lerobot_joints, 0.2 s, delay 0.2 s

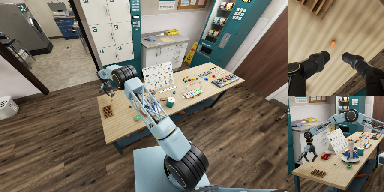R joints -30 63 5 58 -5 60 -18, 812 465 85, 0 0 -100, 62 78 0, 24, tips 0 -25 176, 30 124 157, 0 23 178, -30 124 157. Torso joints 506. Base. Camera 19 192 876, 67 -10 -74, -14 -99 0
{"j1.pos": -29.6, "j2.pos": 62.7, "j3.pos": 4.6, "j4.pos": 57.7, "j5.pos": -4.6, "j6.pos": 59.5, "j7.pos": -17.6, "grip.pos": 16, "thumb_x.pos": 0.0, "thumb_y.pos": -24.8, "thumb_z.pos": 175.7, "index_x.pos": 30.3, "index_y.pos": 124.5, "index_z.pos": 157.2, "middle_x.pos": 0.0, "middle_y.pos": 22.8, "middle_z.pos": 178.2, "ring_x.pos": -30.3, "ring_y.pos": 124.4, "ring_z.pos": 156.9, "t1.pos": 505.8, "forward.pos": 0.0, "left.pos": 0.0, "turn_left.pos": 0.0}

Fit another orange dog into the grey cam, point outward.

{"j1.pos": -31.1, "j2.pos": 61.6, "j3.pos": 1.6, "j4.pos": 60.1, "j5.pos": -1.6, "j6.pos": 58.0, "j7.pos": -4.1, "grip.pos": 16, "thumb_x.pos": 0.0, "thumb_y.pos": -24.7, "thumb_z.pos": 176.1, "index_x.pos": 30.3, "index_y.pos": 124.8, "index_z.pos": 157.4, "middle_x.pos": 0.0, "middle_y.pos": 22.4, "middle_z.pos": 178.5, "ring_x.pos": -30.3, "ring_y.pos": 124.4, "ring_z.pos": 156.8, "t1.pos": 505.7, "forward.pos": 0.0, "left.pos": 0.0, "turn_left.pos": 0.0}
